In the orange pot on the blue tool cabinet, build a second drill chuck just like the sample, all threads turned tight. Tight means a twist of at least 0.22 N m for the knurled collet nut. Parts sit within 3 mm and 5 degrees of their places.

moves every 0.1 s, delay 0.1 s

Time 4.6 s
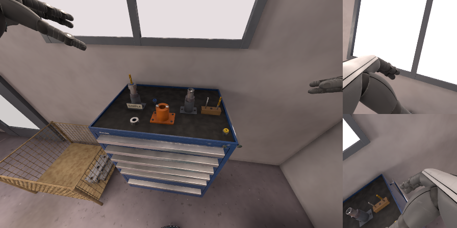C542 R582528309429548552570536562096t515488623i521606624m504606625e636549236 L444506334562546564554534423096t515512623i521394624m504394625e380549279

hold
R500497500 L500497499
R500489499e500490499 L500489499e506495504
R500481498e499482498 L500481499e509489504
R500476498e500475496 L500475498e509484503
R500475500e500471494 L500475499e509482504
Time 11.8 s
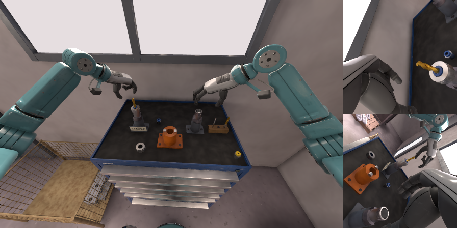C542 R536568349496596529400494505070t515504625i521589625m504589625e600561291 L447574373485594531417505444034t515487624i515419625m506457574e396559293

R492505504506491495500 L495512503499505506500
R495502503504495496500 L497508502500503504500
hold
R500500500500499500500
hold
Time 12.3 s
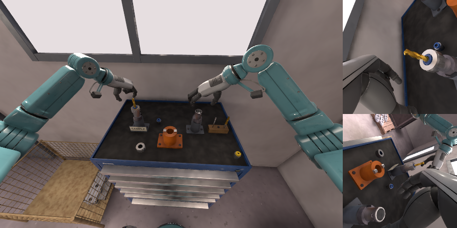C542 R533569350499594535400500495070t515504625i521589625m504589625e598561293 L445577374481593531414500449034t515487624i515419625m506457574e397559294

hold
R499507503t500504500i500494500m500495500 L499504503
R499514506 L498509507
R498519509t500504500i500494500m500495500 L498513510
R498521510501500500500t500504500i500494500m500495500 L498514511
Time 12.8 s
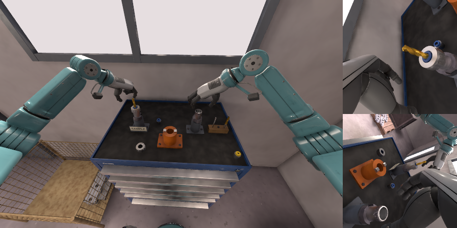C542 R533574353498594535400500495061t515508625i521584625m504584625e597563293 L445580376482593531414500449034t515487624i515419625m506457574e398560294

R498523507i500495500m500495500 L497512510
R499523505t500504500i500495500m500495500 L498509507
R500521502t500504500i500495500m500495500
R500517501t500504500i500495500m500495500 L500501501
R500513500t500504500i500495500m500495500
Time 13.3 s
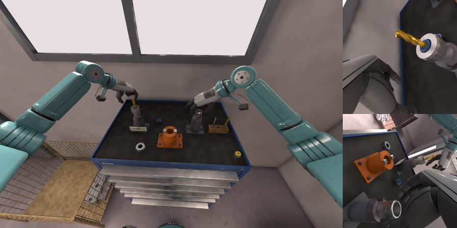C542 R532586355498594535400500495048t515513625i521576625m504577625e596568291 L444584380482593531414500449034t515487624i515419625m506457574e399561295

R500509500t500504500i500496500m500495500
Rt500505500i500496500m500495500
Rt500505500i500496500m500495500
Rt500505500i500496500m500495500
R500500500t500505500i500496500m500495500
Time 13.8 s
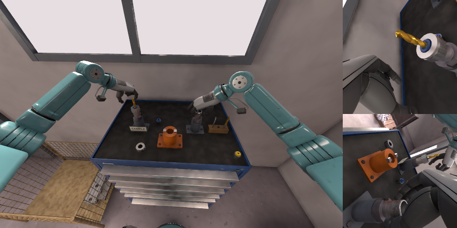C542 R532588355498594535400500495034t516520625i521569625m504569625e596569290 L444584380482593531414500449034t515487624i515419625m506457574e400561295

Rt500505500i500496500m500495500
Rt500505500i500496500m500495500
Rt499505500i500501500m500500499
Rt500505499i500497499m500498499
Rt501515496i500491498m500494498
Rt502524492i499484495m500490497
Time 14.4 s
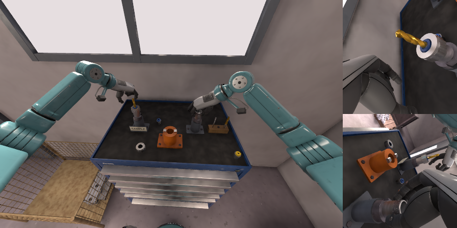C542 R532588355498594535400500495025t516526624i521566625m504566625e596569290 L444584380482593531414500449034t515487624i515419625m506457574e399561295

Rt502526491i499482494m500489496
Rt502527491i499482494m500489496
R500499500
R500493500m501489496
R500486500
R499475500 L500500500
R499465499
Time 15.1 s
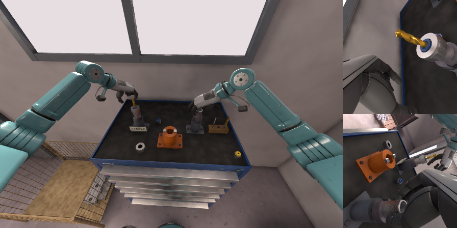C542 R532583355498594535400500495024t516526624i521565625m504565626e596567291 L444584380481593531414500449034t515487624i515419625m506457574e399561295

R499455499
R497452498500501500500
R491461495500507500500
R486473492500513500500
R482483491500516500500
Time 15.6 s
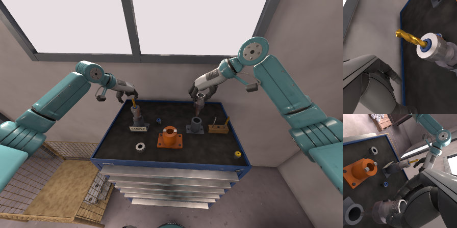C542 R529563353502594535400500505024t516526624i521564625m504565626e593557296 L444584380481593531414500449034t515487624i515419625m506457574e400561295

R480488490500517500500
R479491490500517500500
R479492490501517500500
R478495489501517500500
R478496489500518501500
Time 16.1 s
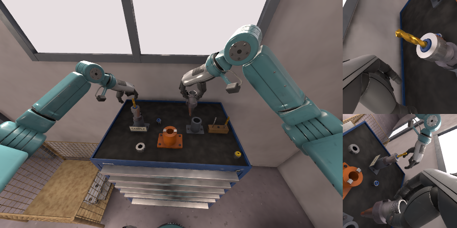C542 R518559348513593533407500536024t516526624i521564625m504565626e587554300 L444584380481593531414500449034t515487624i515419625m506457574e400561295

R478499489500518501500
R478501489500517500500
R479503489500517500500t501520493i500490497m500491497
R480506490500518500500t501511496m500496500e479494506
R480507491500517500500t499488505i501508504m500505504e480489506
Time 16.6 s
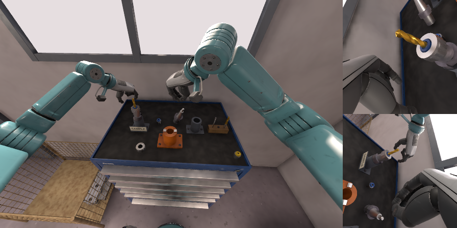C542 R507560342523593527424500565000t516545620i521554623m504553622e576551303 L444585380481593531414500449034t515487624i515419625m506457574e400561295

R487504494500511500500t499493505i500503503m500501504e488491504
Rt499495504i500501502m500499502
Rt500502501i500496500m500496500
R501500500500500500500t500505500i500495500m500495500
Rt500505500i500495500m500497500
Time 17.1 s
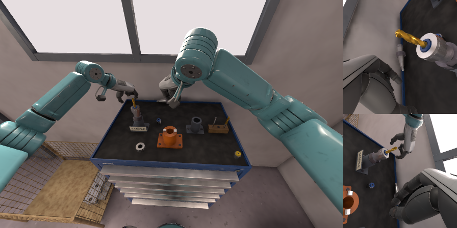C542 R504561340526593525431500572000t515540624i521555625m504552625e573548304 L444584380481593531414500449034t515487624i515419625m506457574e399561295

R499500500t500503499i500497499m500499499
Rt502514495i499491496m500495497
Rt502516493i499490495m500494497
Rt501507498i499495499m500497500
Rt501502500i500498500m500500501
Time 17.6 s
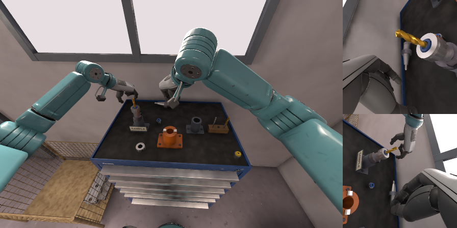C542 R504561340526593525431500572000t515544623i521552625m504549625e573548305 L444584380482593531414500449034t515487624i515419625m506457574e399561295

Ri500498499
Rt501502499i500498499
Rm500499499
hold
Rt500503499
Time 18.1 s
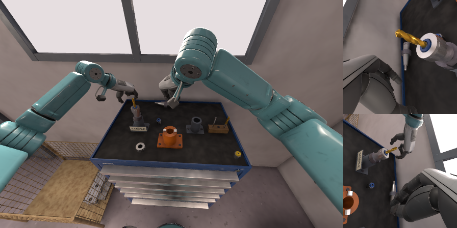C542 R504561340526593525431500572000t515542624i522553625m504550625e573548305 L444584380482593531414500449034t515487624i515419625m506457574e400561295

B503502504
B511509516
B520518530
B524521535
B520517528
B509507513
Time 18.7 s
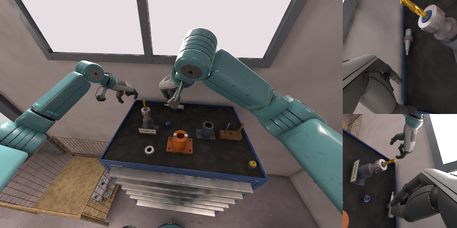C542 R504561340526593525431500572000t515543624i522553625m504550625e572548305 L444585379482593531414500448034t515487624i515419625m506457574e399561294

Rt501504499i499497499
hold
hold
hold
Rt501503499i500498499
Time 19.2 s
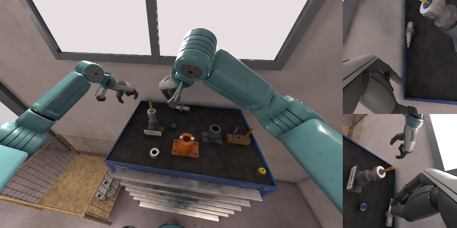C542 R504561340526593525431500572000t515543624i521553625m504550625e573548304 L444584380482593531414500449034t515487624i515419625m506457574e400561295

hold
hold
hold
hold
hold
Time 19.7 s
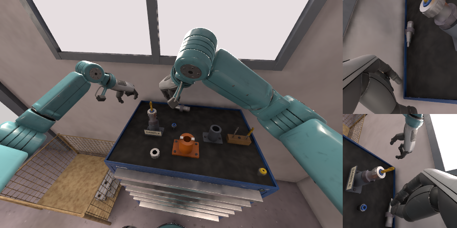C542 R504561340526593525431500572000t515543624i521553625m504550625e573548304 L444584380482593531414500449034t515487624i515419625m506457574e400561295

R502502504500502502500t500498500i500502501m500504501
R503505509499504505500t500481502i501518503m500518503e507499499
R504509514498506507500t501469501i502532501m499537502e512500498
R505511517498508510500t500464500i500532499m500536499e511505497
R507513520497510512500i499523498
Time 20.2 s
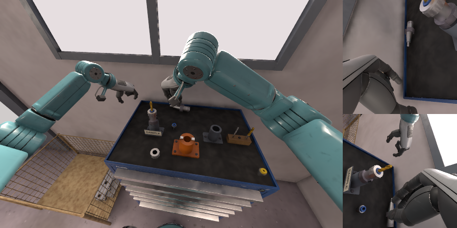C542 R505563345520596522436496577038t515522626i523575628m503575628e577549304 L444584380482593531414500449034t515487624i515419625m506457574e399561295

R508514522497511513500t500486499m501510498
R508515524497512513500
R508515524498512513500
R508515524498511513500
R508516523497511514500
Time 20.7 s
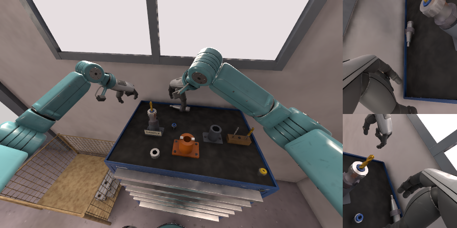C542 R508571357500599514456487589074t515502625i521591626m504591625e580558301 L444584380482593531414500449034t515487624i515419625m506457574e400561295

R508516523497512514500
R507516524498512513500
R507516524498512513500
R507515523497511514500
R508516523497511514500
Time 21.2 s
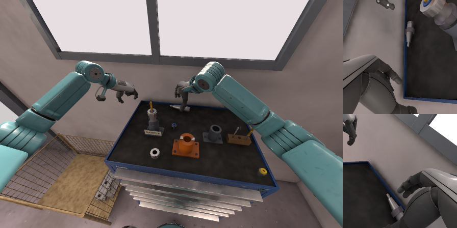C542 R512580369477597511480484597074t515502625i521591626m504591625e580566298 L444584380482593531414500449034t515487624i515419625m506457574e400561295

R508516523498512513500
R507516523498512513500
R507516523497512513500
R507516522497512513500
R508516522498512513500
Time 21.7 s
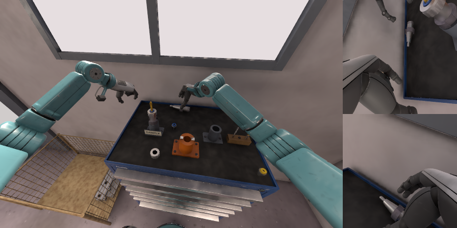C542 R515588382456589513506489599074t515502625i521591626m504591625e577572297 L444584380481593531414500449034t515487624i515419625m506457574e400561295

R508517522498511513500
R507516522498511513500
R506515519497510512500
R504512516498509510500
R503508511499506507500
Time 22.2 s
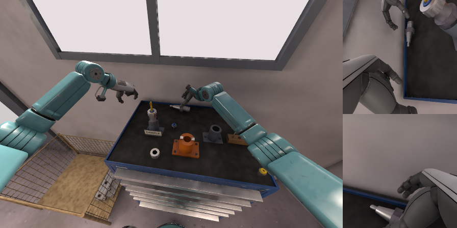C542 R518596393440578519527498596074t515502625i521591626m504591625e572575296 L444584380481593531414500449034t515487624i515419625m506457574e400561295

R502505507500504504500
R502503504
R501501502500501501500
R500500500
hold
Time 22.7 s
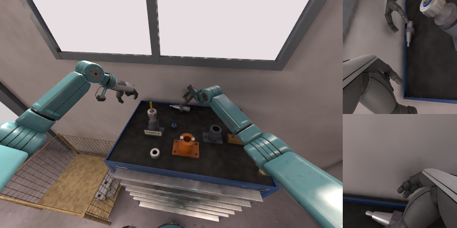C542 R519598396436574521532500595074t515502625i521591626m504591625e571575296 L444584380482593531414500449034t515487624i515419625m506457574e400561295

R500501500t500502500i500499500m500497500
R500507501t500504500i500497500m500495500
R499513501500499499500m500495500
R499518501t500504500i500497500m500495500
R500521501t500504500i500497500m500495500
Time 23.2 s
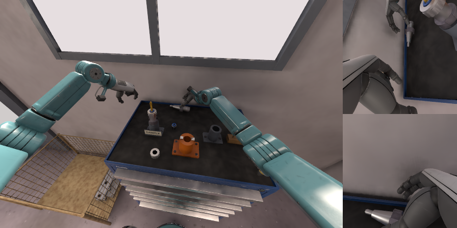C542 R518602397437575521531500595068t515505625i521589626m504587625e569576296 L444584380482593531414500449034t515487624i515419625m506457574e399561295

R500520500t500504500m500495500
R500517500t500504500i500497500m500495500
R500512500t500504500i500497500m500495500
R500507500t500504500i500497500m500495500
R500504500t500504500i500497500m500495500
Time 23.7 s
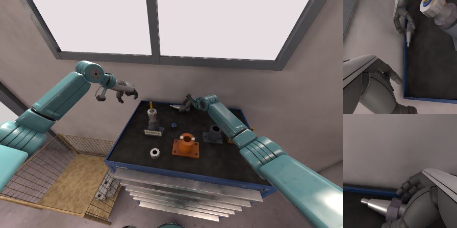C542 R518611397437575521531500595056t515511625i521585626m504579625e568578295 L444584380482593531414500449034t515487624i515419625m506457574e400561295

Rt500504500i500496500m500495500
Rt500504500m500495500
Rt500504500i500496500m499500500
Rt500504500i500495500m500501500
Rt500499500i500494500
